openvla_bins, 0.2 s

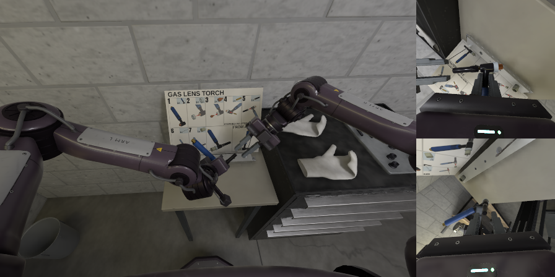R 119 44 586, -67 65 36, 72 69 11, 26. L 34 94 604, 28 -10 95, -77 57 29, 13. Base. Camera 650, 0 -66 -75

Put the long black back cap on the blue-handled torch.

128 128 128 128 128 128 61 129 128 128 129 127 131 1 128 128 128
